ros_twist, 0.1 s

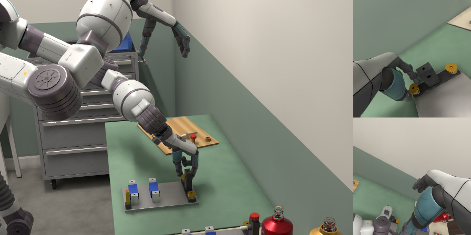R 700 -123 523, 0 0 -100, 100 0 0, 119, tips 21 -14 152, 30 130 154, 6 130 155. L 772 -107 50, 0 1 -100, -99 -15 0, 1, tips 2 -43 153, 41 -72 155, 9 -55 88. Camera 699 -1644 892, 3 93 -37, 100 -3 -2

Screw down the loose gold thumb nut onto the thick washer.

right_twist: {linear: {x: 0.000, y: -0.001, z: 0.000}, angular: {x: 0.00, y: 0.00, z: 0.00}}
right_gripper: {position: 0.119}
right_thumb: {thumb_x: 0.000, thumb_y: 0.000, thumb_z: 0.000}
right_index: {index_x: 0.000, index_y: 0.000, index_z: 0.000}
right_middle: {middle_x: 0.000, middle_y: 0.000, middle_z: 0.000}
left_twist: {linear: {x: 0.000, y: -0.001, z: 0.000}, angular: {x: 0.00, y: 0.00, z: 0.00}}
left_gripper: {position: 0.010}
left_thumb: {thumb_x: 0.063, thumb_y: 0.045, thumb_z: -0.001}
left_index: {index_x: -0.055, index_y: -0.042, index_z: -0.002}
left_middle: {middle_x: 0.000, middle_y: 0.000, middle_z: 0.000}
